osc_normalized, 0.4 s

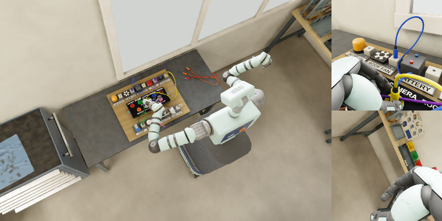R 270 -519 1060, -25 -4 -97, 17 -99 0, 11, tips 13 23 104, 13 55 105, 5 37 62. L 501 384 894, 54 -37 -76, -55 -84 2, 10, tips 12 -23 104, 13 -56 106, 6 -37 61. Base. Camera -154 722 2694, 26 -22 -94, -47 -88 7

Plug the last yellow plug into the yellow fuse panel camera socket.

[0.000, 0.000, 0.000, 0.000, 0.000, 0.000, 0.74, 0.000, 0.000, 0.000, 0.000, 0.000, 0.000, 0.000, 0.000, 0.000, 0.009, -0.011, 0.023, 0.110, 0.136, -0.002, 0.74, 0.000, 0.000, 0.000, 0.000, 0.000, 0.000, 0.000, 0.000, 0.000, 0.000, 0.000, 0.000]
